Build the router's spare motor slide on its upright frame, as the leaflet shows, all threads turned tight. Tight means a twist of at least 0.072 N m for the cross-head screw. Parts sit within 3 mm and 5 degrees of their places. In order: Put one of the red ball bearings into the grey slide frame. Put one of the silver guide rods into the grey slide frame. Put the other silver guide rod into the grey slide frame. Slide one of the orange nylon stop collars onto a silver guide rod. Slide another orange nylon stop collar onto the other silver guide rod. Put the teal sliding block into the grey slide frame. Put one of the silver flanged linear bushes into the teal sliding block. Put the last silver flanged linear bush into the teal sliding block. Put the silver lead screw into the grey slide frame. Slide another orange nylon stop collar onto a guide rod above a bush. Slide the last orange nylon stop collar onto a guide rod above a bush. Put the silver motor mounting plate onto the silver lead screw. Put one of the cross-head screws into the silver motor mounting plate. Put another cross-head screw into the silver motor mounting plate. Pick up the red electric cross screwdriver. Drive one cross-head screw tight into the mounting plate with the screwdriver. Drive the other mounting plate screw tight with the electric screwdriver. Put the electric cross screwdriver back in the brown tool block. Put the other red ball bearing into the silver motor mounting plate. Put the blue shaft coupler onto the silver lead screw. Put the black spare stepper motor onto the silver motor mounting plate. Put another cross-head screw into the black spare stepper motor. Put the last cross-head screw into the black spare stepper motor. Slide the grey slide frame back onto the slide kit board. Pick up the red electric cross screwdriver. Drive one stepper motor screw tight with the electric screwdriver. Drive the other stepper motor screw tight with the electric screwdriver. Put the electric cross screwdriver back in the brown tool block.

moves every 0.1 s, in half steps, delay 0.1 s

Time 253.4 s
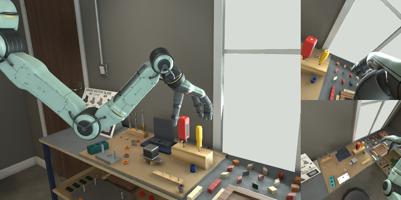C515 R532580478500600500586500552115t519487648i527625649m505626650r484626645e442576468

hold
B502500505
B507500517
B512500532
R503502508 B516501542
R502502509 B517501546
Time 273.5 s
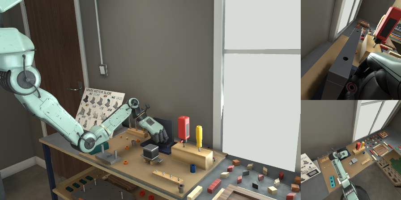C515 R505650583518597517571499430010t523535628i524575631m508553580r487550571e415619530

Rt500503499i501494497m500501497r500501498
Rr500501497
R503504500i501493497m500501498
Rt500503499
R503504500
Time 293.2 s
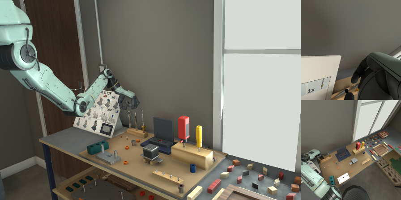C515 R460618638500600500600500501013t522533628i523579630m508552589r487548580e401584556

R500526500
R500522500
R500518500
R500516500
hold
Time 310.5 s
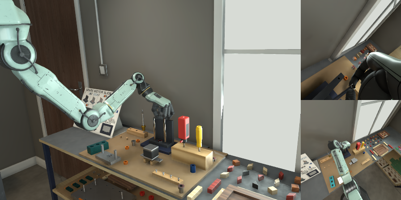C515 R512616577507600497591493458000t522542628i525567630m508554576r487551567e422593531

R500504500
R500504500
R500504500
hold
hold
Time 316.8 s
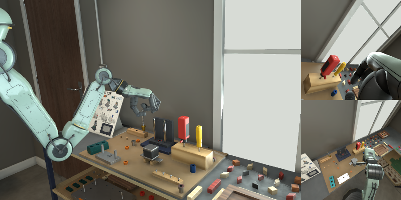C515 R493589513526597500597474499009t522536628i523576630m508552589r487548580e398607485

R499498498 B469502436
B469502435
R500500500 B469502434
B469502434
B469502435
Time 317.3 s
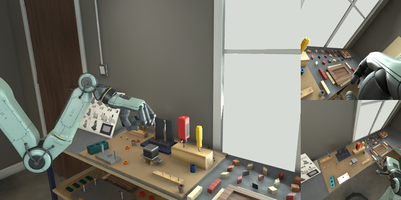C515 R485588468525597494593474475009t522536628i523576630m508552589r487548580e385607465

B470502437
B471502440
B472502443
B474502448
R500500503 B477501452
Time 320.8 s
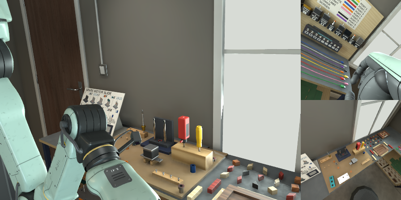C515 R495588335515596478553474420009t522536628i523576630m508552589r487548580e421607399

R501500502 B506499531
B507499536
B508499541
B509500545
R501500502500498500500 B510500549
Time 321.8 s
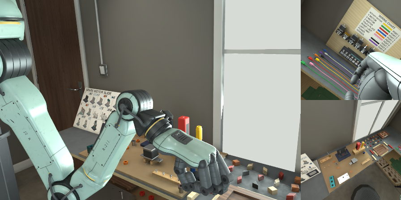C515 R528588377521596484577474442009t522536628i523576630m508552589r487548580e437607413

B514500569
B514500570
B514500572
R501500502 B514500572
B514500572
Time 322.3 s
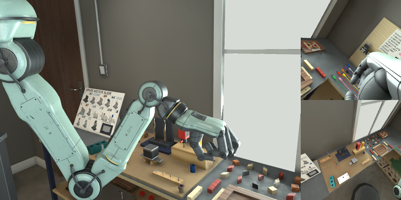C515 R544588415524597490589474463009t522536628i523576630m508552589r487548580e446607428

B514501573
B515501573
B514500570
B513500568
B513500566
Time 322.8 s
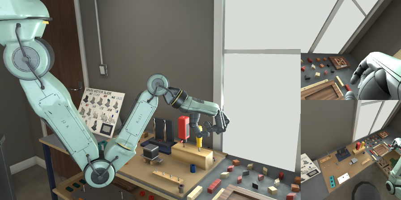C515 R549589461526597498596474490009t522536628i523576630m508552589r487548580e452607447

B513500563
B512500561
B511500557
R499500498 B511500553
B510500549
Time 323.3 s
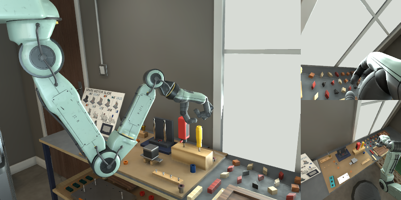C515 R544589494526597503596474509009t522536628i523576630m508552589r487548580e452607459

B509500544
B508500539
B507500533
R500500497 B506500528
B505500522
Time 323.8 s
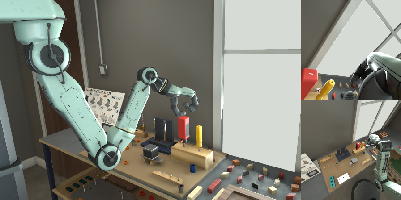C515 R536589518525597507593474524009t522536628i523576630m508552589r487548580e451607469

B503500516
R502498499 B502500509
B501500503
hold
hold
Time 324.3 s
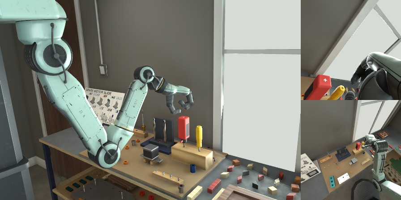C515 R532588526525596508592474529009t522536628i523576630m508552589r487548580e450607472

R488506507t500498500i500502500 B500500500
R474516515500502503500t500495500i499505500
R451530528498502504500t500494500i499505500
R432540536498502504500
R421546542499502506500
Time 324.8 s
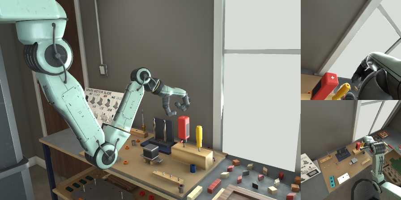C515 R526592529523597508593476529015t522532628i523581630m508552589r487548580e446609472

R419548546498502507500
R419550546498502507500
R419552546498502507500
R421550548499504508500
R423550551499504508500
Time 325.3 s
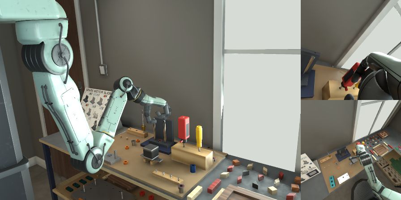C515 R502607542518598505595481526018t522530628i523582630m508552589r487548580e432612469

R429550559498502507500
R438550570498502507500
R447548578500502507500
R455546582500502507500
R459546584499502508500
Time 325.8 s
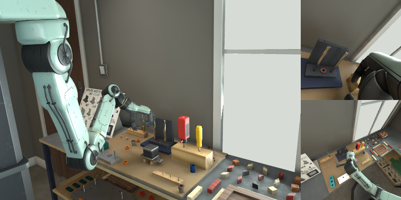C515 R485620558513599503596487524018t522530628i523582630m508552589r487548580e429611474

R460546586499502508500
R460546586500502507500
R460546586500502507500
R464548585500502507500
R473552583500502507500
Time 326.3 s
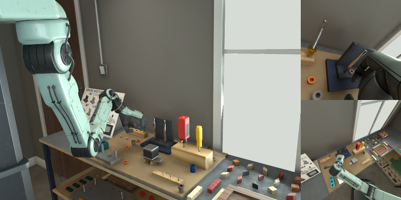C515 R472634585506600501598494521018t522530628i523582630m508552589r487548580e428603494

R497558575500502507500
R517558562502502506500
R525546543504502505500
R522530526
R513514510501500502500
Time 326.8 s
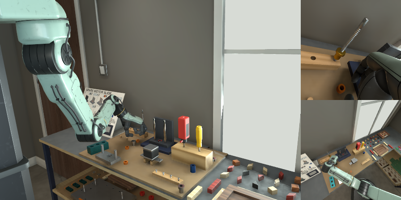C515 R472649602501600500598499518018t522530628i523582630m508552589r487548580e430595507

hold
hold
R503514500
R504528502
R503528500
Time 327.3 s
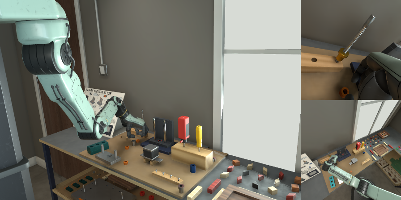C515 R474652602500600500598500518018t522530628i523582630m508552589r487548580e431595508

R501522502
R500518500
R500514500
R500510500
hold
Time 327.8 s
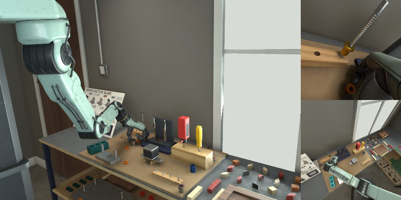C515 R474658603500600500598500518018t522530628i523582630m508552589r487548580e431595508

hold
Rt500501500i500499500
Rt500505500i500496500
hold
Ri500496500
Rt500502500i500496500
Ri500496500
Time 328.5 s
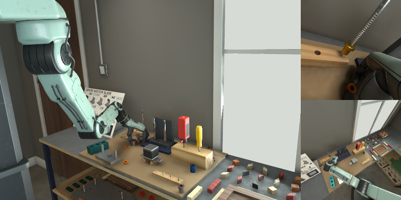C515 R474658603500600500598500518010t522535628i523577630m508552589r487548580e431595508

Rt500502500i500496500
Rt500503500i500496500
Rt500499500i500500501
Rt500501499i500499499m500500499r500500499
Rt501503498i501497498m500500496r500500496
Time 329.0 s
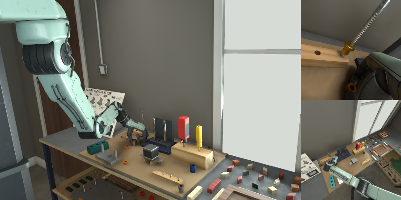C515 R474658603500600500598500518007t522536629i524574630m508552589r487548580e431595508

hold
Rt500504499i500496499m500500496r500500496
Rm500500496r500500497
Rm500500496r500500497
Ri501496499m500500496r500501497
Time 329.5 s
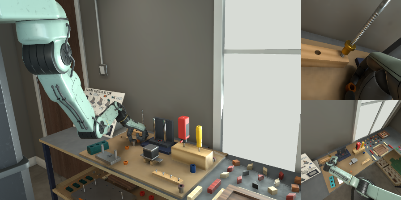C515 R474658603500600500598500518006t522537628i524573630m508553582r487548574e431595508

R500496500t501504499m500500496r500501497
R500488500
R499466498m500501497r500501497
R499444498
R500422500
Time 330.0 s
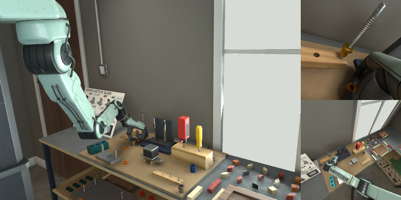C515 R474652603500600500598500518006t523537628i524573630m508553577r487550569e431595507

R502406499m500501499r500502499
R502400499
R503400498500502500500
R512402493500506500500
R525408483498510501500
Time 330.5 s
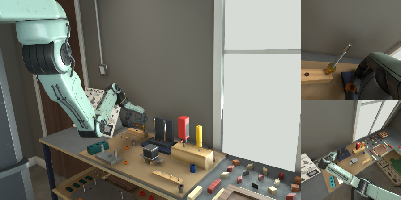C515 R474626602501600501598499517007t523537628i524573630m508554576r487552568e432593510

R544418472498516501500
R561430461498524501500
R571446454498528501500
R576460452499530498500
R581482448499530498500
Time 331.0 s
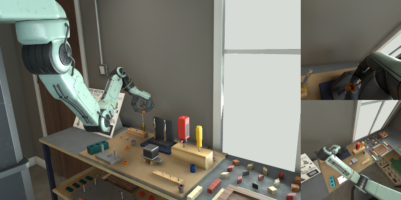C515 R489607592500600502600500498007t523537628i524573630m508554576r487552568e440588514

R582502445497532500500
R582520445498530501500
R575532450500528500500
R555536463499520498500
R534532479499512498500
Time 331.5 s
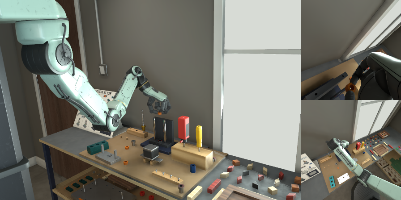C515 R509610579500600501596501472007t523537628i524573630m508554576r487552568e448588511

R516522491
R503510498
R499504498
hold
R500500500
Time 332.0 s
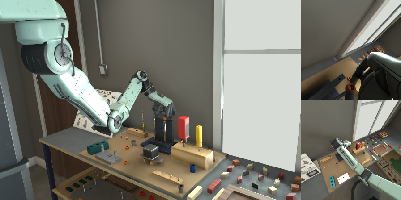C515 R513615576500600501594500467007t523537628i524573630m508554576r487552568e449589509

hold
hold
R496504501499500498500
R493508500496500498500
R493508500
R498504501
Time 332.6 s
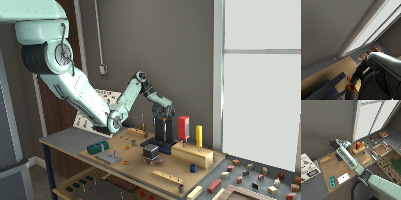C515 R512616576501600499594498467007t523537628i524573630m508554576r487552568e449589509

R500504500
R500504500
R500504500
hold
hold
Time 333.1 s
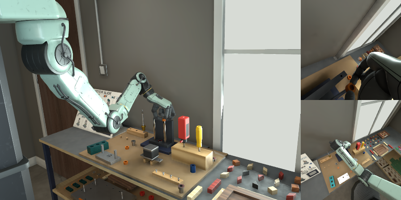C515 R512617577501600499594498467007t523537628i524573630m508554576r487552568e448590509

hold
R502508499506500498500
R500518497514500495500
R498520497523500490500
R499520498532500489500
R499520498536500488500
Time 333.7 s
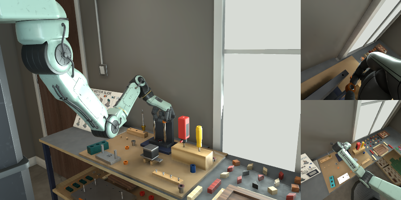C515 R512621577506599512594498467007t523537628i524573630m508554576r487552568e445597501

R500522497533500487500
R500532497524500492500
R500542500514500495500
R500550500508500497500
R500552500
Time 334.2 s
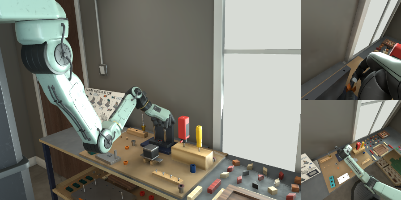C515 R513628577514593533594498467007t523537628i524573630m508554576r487552568e441603491

R502552499
R500552500
R499552498
R499550498
R500534500
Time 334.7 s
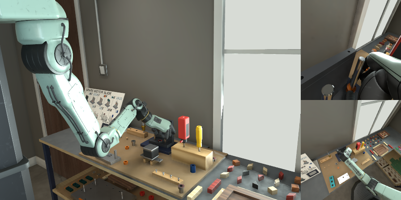C515 R513644577514593534594498467007t523537628i524573630m508554576r487552568e439605487

R500518500
hold
hold
hold
hold
Rt500503499
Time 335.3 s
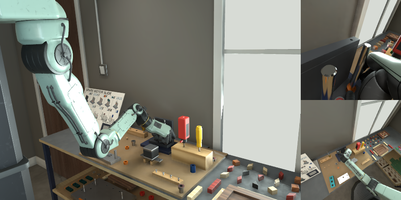C515 R513648577514593534594498467007t523537628i524573630m508554576r487552568e439605486

Rt500501500i500499500
Rt500499500i500501500
hold
Rt500499500i500501500
Rt500499500i500501500
Rt500497500i499503500
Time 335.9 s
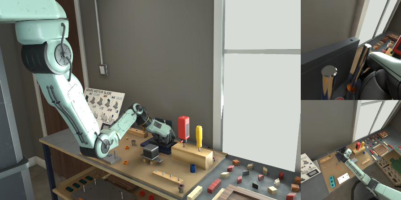C515 R513648578514593534594498467010t522536629i524574631m508554576r487552568e439605486

Rt500497500
Rt500499500i499503500m500499504r500498504
Rm500499507r500497507
Rm500500507r500497508
Rm500500507r500499506
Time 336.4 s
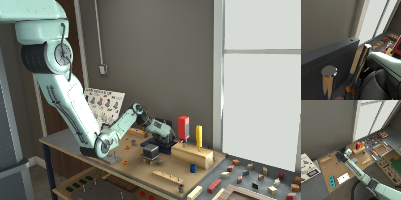C515 R513648578514593534594498467013t522534629i523578631m508553581r487549573e439605486

Rm500499506r500500505
Rm500499505
hold
hold
R502494499
R500484497498500501500
